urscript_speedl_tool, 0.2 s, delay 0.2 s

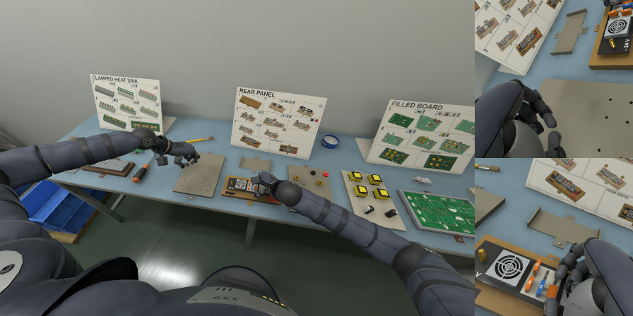R 77 589 342, -40 91 7, 17 0 99, 14, tips 17 27 106, 17 67 107, 7 43 74, -10 40 66, -21 39 60. L -202 533 421, 0 100 0, -82 0 -57, 0, tips 18 -37 106, 18 -57 108, 7 -43 74, -10 -40 66, -21 -39 59. Base. Camera 1426, 0 76 66, 100 0 0

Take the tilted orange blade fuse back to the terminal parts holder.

speedl(in_tool([-0.003, -0.003, 0.007, 0.00, 0.00, 0.00]), a=5) # right
rq_move(217) # right
set_thumb([0.000, 0.000, 0.000]) # right
set_index([0.000, 0.000, 0.000]) # right
set_middle([0.000, 0.000, 0.000]) # right
set_ring([0.000, 0.000, 0.000]) # right
set_little([0.000, 0.000, 0.000]) # right
speedl(in_tool([0.000, 0.000, 0.000, 0.00, 0.00, 0.00]), a=5) # left
rq_move(255) # left
set_thumb([0.000, 0.000, 0.000]) # left
set_index([0.000, 0.000, 0.000]) # left
set_middle([0.000, 0.000, 0.000]) # left
set_ring([0.000, 0.000, 0.000]) # left
set_little([0.000, 0.000, 0.000]) # left
set_base([0.000, 0.000, 0.00])
